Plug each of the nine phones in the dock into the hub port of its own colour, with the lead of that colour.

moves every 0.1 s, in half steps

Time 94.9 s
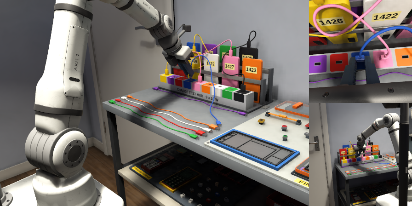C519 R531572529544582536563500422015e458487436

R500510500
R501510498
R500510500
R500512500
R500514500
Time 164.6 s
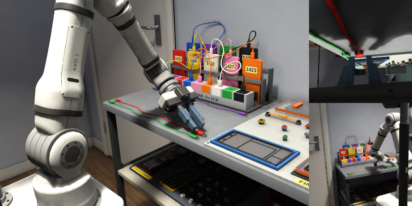C519 R527590440547558433581500558020e460486432

R504518491
R502510497
R501504498
R500502500500500500480
hold
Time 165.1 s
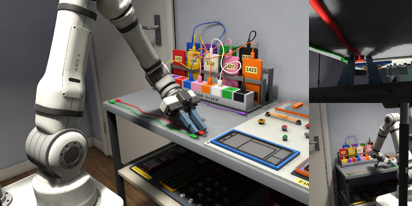C519 R528592439547557433582500558020e461487433

hold
hold
hold
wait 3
R498494499502502501500
R499484502504504501500
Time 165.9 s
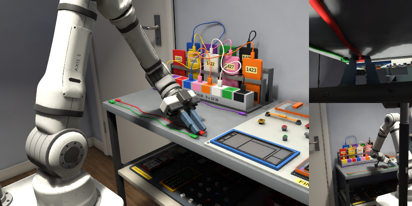C519 R528592439547558433582500557015e461487433

R498464509510508500500
R497448518517512498500
R494434528524516495500
R492430534528520496500
R491428538531522495500
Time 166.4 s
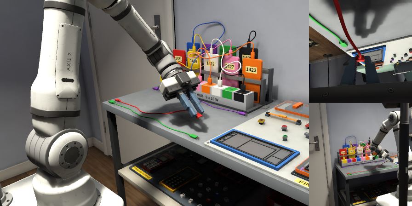C519 R526579444541567438588489547015e454483425

R492428541532522497500
R491434546534522495500
R492444554531522495500
R493458562531522495500
R494470572531522495500
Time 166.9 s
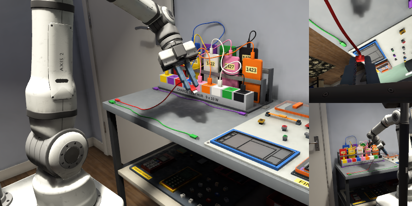C519 R524563457533581452594476524015e449482419

R493476577534522495500
R493478580534522495500
R494476578532522497500
R494478578532522497500
R493478580532522497500
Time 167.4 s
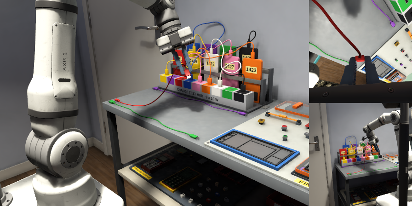C519 R523557477529591471595469497015e451482423

R493478580534522495500
R493478580532522494500
R494480578532522494500
R493480580532522497500
R494484578532522497500
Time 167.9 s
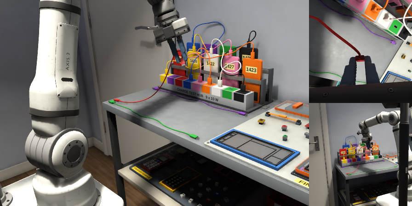C519 R521551497529595492590470470015e452483426

R496496579534522495500
R497510578534522495500
R500520577534522495500
R503524577532522494500
R502528578532520494500
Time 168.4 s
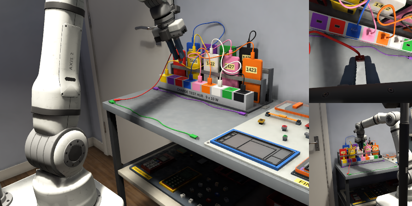C519 R520554518534593513581479445015e453485432

R503528577534520495500
R501530573534520495500
R503534567531522495500
R507542550528520496500
R511550533525516496500
